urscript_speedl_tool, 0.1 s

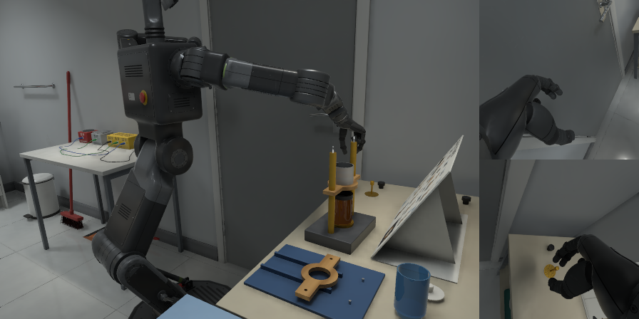R 410 329 1256, -1 100 0, 95 0 31, 29, tips 15 25 124, 24 68 126, 6 69 125, -10 40 66, -22 39 59. L -109 86 1704, 0 100 0, -92 0 -38, 70, tips 15 -4 124, 24 -89 126, 6 -90 126, -10 -40 66, -22 -39 59. Base. Camera 503, -1 27 96, 100 5 0

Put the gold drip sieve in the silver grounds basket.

speedl(in_tool([-0.110, 0.135, 0.135, -0.02, -0.07, 0.48]), a=5) # right
rq_move(177) # right
set_thumb([0.000, 0.000, 0.000]) # right
set_index([0.000, 0.000, 0.000]) # right
set_middle([0.000, 0.000, 0.000]) # right
set_ring([0.000, 0.000, 0.000]) # right
set_little([0.000, 0.000, 0.000]) # right
speedl(in_tool([0.000, 0.000, 0.000, 0.00, 0.00, 0.00]), a=5) # left
rq_move(68) # left
set_thumb([0.000, 0.000, 0.000]) # left
set_index([0.000, 0.000, 0.000]) # left
set_middle([0.000, 0.000, 0.000]) # left
set_ring([0.000, 0.000, 0.000]) # left
set_little([0.000, 0.000, 0.000]) # left
set_base([0.000, 0.000, 0.00])
